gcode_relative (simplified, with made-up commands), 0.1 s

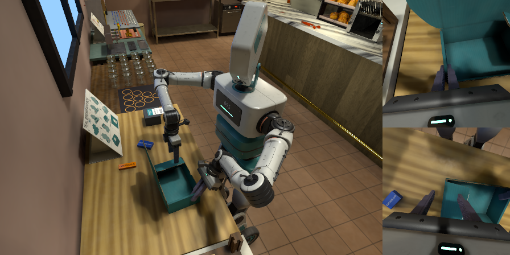R 391 -92 119, 0 0 -100, 5 100 0, 74. L 393 147 58, 56 -2 -83, -4 -100 0, 9. Base. Camera 681 703 1008, -34 -69 -64, -90 44 0

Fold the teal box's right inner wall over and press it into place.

T1 G91 G1 X-0.2 Y1.5 Z-8.2 A-0.2 B-1.8 C0.2 S74.0
T2 G91 G1 X0.0 Y0.0 Z0.0 A0.0 B0.0 C0.0 S8.5
